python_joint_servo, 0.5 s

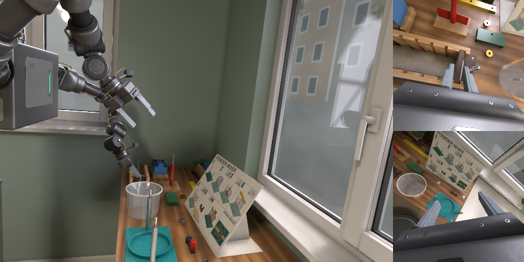R joints 132 24 -122 140 -59 -29 -37, 511 -157 463, 69 17 -70, 65 -58 50, 90. L joints 68 50 -122 115 -12 -62 -54, 478 319 99, 61 7 -79, 12 -99 0, 21. Torso joints 875. Base. Camera 565 -1027 580, 15 97 -16, 99 -14 10
right.servo_j([2.309, 0.422, -2.126, 2.438, -1.027, -0.502, -0.654])
right.gripper.move(0.090)
left.servo_j([1.187, 0.879, -2.137, 2.008, -0.211, -1.079, -0.941])
left.gripper.move(0.021)
torso.move(0.875)
base.move(0.000, 0.000, 0.000)

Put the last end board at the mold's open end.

right.servo_j([2.307, 0.425, -2.127, 2.438, -1.027, -0.504, -0.658])
left.servo_j([1.311, 1.113, -2.165, 1.965, -0.204, -0.829, -1.098])
left.gripper.move(0.031)
